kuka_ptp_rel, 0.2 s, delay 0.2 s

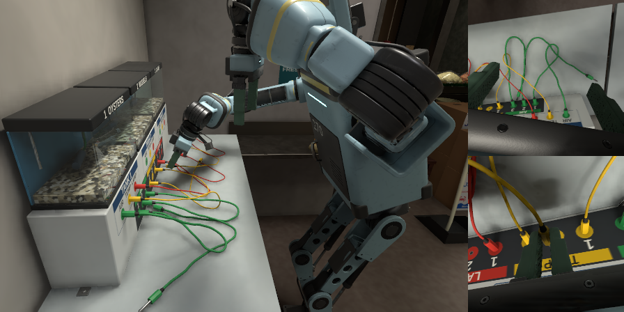R joints 94 15 -77 82 47 -84 64, 623 -49 91, 48 -1 -88, 0 100 -1, 11. L joints 144 51 -89 106 119 -110 40, 403 258 373, -1 0 -100, 34 94 0, 110. Torso joints 456. Base. Camera 478 856 545, -8 -90 -42, -100 7 3

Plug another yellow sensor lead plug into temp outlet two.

R: PTP_REL {A1 -1.21, A2 -0.84, A3 -0.45, A4 -2.33, A5 -1.28, A6 2.04, A7 -0.32}
R: GRIP(0.5)
L: PTP_REL {A1 0.01, A2 0.07, A3 0.01, A4 0.05, A5 0.01, A6 0.00, A7 0.00}
